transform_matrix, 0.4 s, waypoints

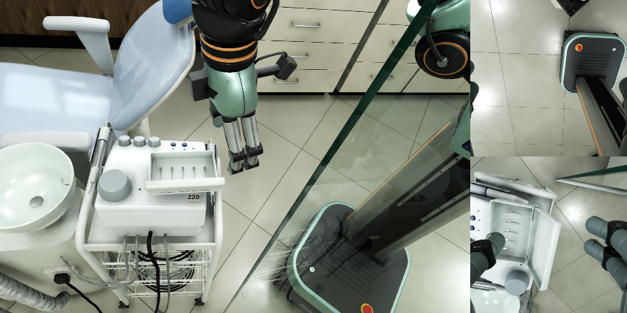R 442 -428 1075, -6 11 -99, 52 85 6, 73, tips 0 -49 146, 12 41 147, -12 41 147. L 314 326 1047, 0 0 -100, 0 -100 0, 126, tips 0 75 145, 12 -74 147, -12 -74 147. Camera 687 -294 1424, -53 -26 -81, -59 79 13
right matrix: -0.850 0.523 -0.060 0.442 0.515 0.850 0.107 -0.428 0.107 0.060 -0.992 1.075; gripper: 0.073; thumb: 0.000 -0.049 0.146; index: 0.012 0.041 0.147; middle: -0.012 0.041 0.147
left matrix: 1.000 0.000 -0.001 0.314 0.000 -1.000 0.001 0.326 -0.001 -0.001 -1.000 1.047; gripper: 0.126; thumb: 0.000 0.075 0.145; index: 0.012 -0.074 0.147; middle: -0.012 -0.074 0.147

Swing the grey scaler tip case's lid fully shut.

right matrix: -0.724 0.688 -0.052 0.499 0.675 0.723 0.148 -0.438 0.139 0.072 -0.988 1.043; gripper: 0.055; thumb: 0.000 -0.036 0.145; index: 0.012 0.029 0.146; middle: -0.012 0.029 0.146
left matrix: 1.000 0.000 -0.001 0.314 0.000 -1.000 0.000 0.326 -0.001 0.000 -1.000 1.047
